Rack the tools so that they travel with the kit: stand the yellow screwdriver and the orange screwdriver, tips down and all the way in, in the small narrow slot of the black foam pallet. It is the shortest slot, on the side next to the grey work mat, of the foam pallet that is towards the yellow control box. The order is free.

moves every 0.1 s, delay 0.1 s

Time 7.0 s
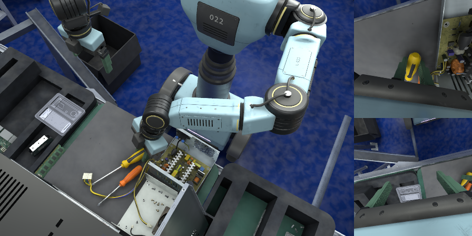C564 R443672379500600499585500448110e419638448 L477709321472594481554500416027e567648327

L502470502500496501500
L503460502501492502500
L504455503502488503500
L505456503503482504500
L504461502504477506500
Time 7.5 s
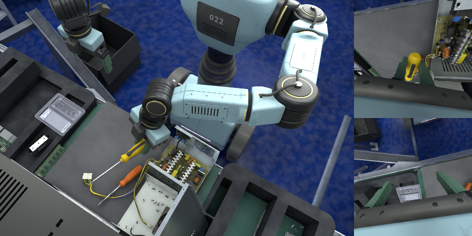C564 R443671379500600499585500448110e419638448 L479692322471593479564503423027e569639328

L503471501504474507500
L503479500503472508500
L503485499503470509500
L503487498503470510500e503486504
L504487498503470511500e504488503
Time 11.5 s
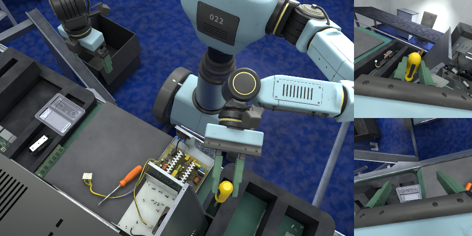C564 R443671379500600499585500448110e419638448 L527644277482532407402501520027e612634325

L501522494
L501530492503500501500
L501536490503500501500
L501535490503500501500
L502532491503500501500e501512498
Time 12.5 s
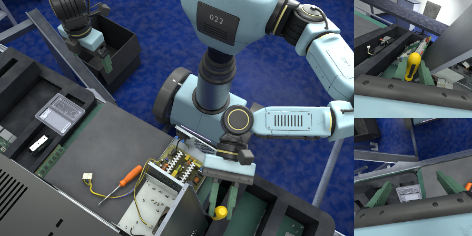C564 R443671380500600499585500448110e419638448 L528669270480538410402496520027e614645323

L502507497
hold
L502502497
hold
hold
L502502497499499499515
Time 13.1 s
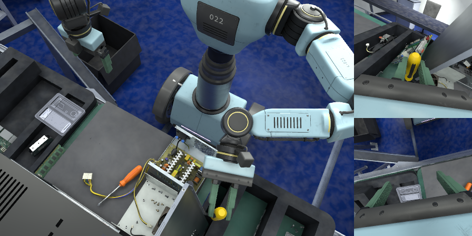C564 R443671380500600499585500448110e419638448 L528671270480538410402496520027e614646323

hold
hold
hold
hold
hold
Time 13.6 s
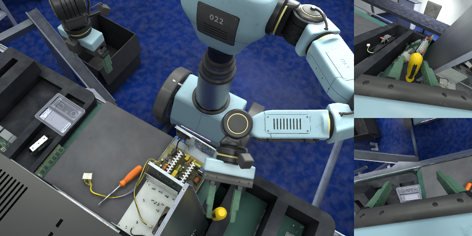C564 R443671379500600499585500448110e419638448 L528672269481538409402497519042e613646323

L500498504
L501495508
L502491514501501498500
L502487520501503494500
L499484526501506489500
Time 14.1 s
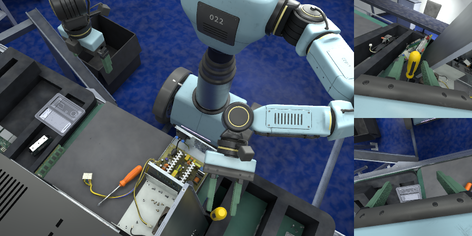C564 R443671379500600499585500448110e419638448 L529669274481539410402499521042e614645323

L496484528502508483500
L491486526503511478500e491475504
L487489523503514474500
L484493520503516473500
L481497517504517474500
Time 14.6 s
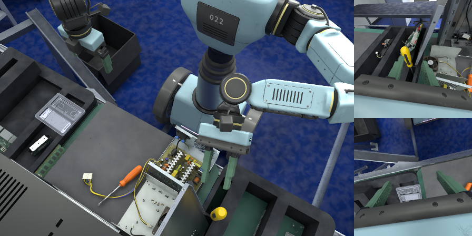C564 R443672380500600499585500448110e419638448 L525662288480549415414533540042e611635325

L479498515504518474500
L479498514503519475500
L479499513502520475500
L479500511502520476500
L479500510502521477500
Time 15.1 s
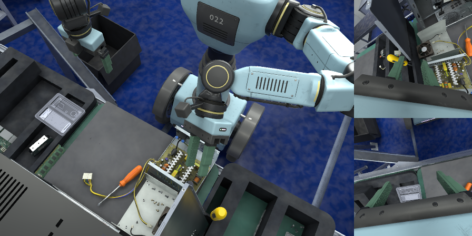C564 R443671379500600499585500448110e419638448 L514661296479563425457563565042e601627327

L478501510503522477489
L478501509502522478500
L477502509502523478500
L478503508502524479500
L479504507502525480500
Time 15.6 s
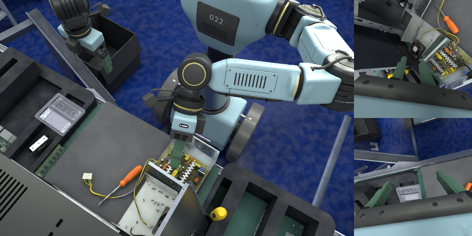C564 R443671379500600499585500448110e419638448 L501662301480576438520565573031e586623330

L479505506502526481500
L478505506502526481500
L479506506501526482500
L480507505501527483500
L481507504501527484500
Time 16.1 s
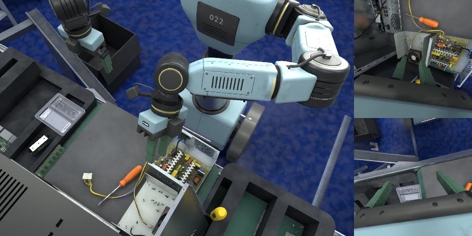C564 R443672379500600499585500448110e419638448 L491664304480583449567550555031e577623331

L482507503501528484500
L482509503501528485500
L483510503501528486500
L485511502501529486500
L486511501500530487500
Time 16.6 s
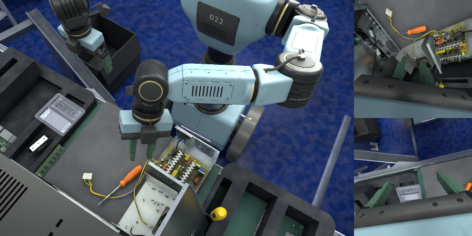C564 R443671379500600499585500448110e419638448 L481669306481590460596525513031e566627334

L486513501500530488500
L487514501500530488500
L489515500500529489500
L491517499499529490500
L492522499499527491500
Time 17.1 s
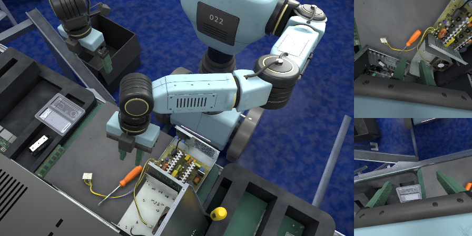C564 R443671379500600499585500448110e419638448 L474678306483594471589502454031e556634336

L493527499499523493500
L494531498499519494500
L496529498499514496500
L497522499500508498500
L498515500500505499500
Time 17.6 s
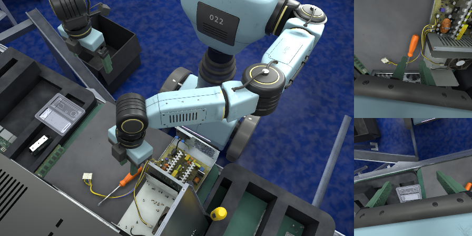C564 R443671379500600499585500448110e419638448 L471692305483595475571494429031e553642336

L499507500
hold
hold
L500503499
L500507499
L499514499
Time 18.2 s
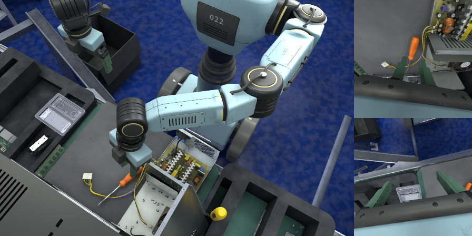C564 R443671379500600499585500448110e419638448 L471695305483595475569493428031e553644336

L498519498
L498522498500501500500
L499522498
L499519498
L499515499
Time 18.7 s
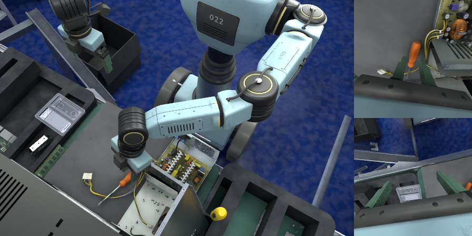C564 R443671379500600499585500448110e419638448 L470704304483595475568493427031e552649336

L499509500
L500506500
hold
hold
L500500500500500500469
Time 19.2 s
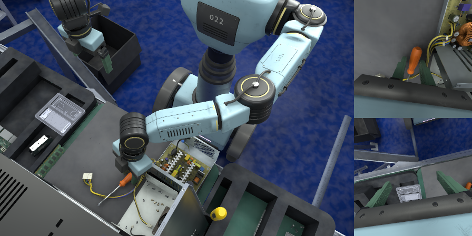C564 R443671379500600499585500448110e419638448 L470709304483595475568493427031e551652336

hold
hold
hold
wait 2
L501496500
L501490500
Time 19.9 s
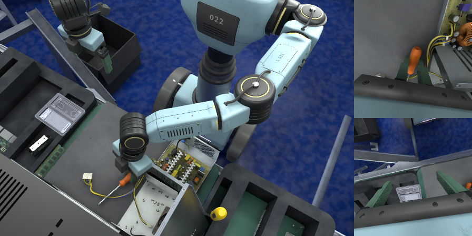C564 R443671379500600499585500448110e419638448 L470709304483595475568493427021e551651336

L501481501500498500500
L502473502500496501500
L503463504500491503500
L505458504501486504500
L505459504501480506500
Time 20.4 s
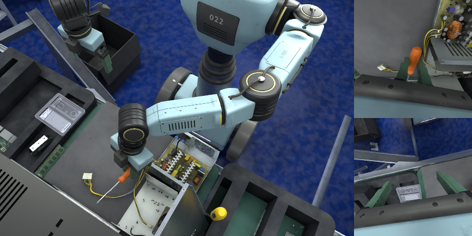C564 R443671379500600499585500448110e419638448 L471695305483595474575496435021e554642336

L505464503500475508500e508477501
L505472502500473510500e509480500
L506478501500472510500e509484500
L507483501500471511500e510486499
L508484501499471512500
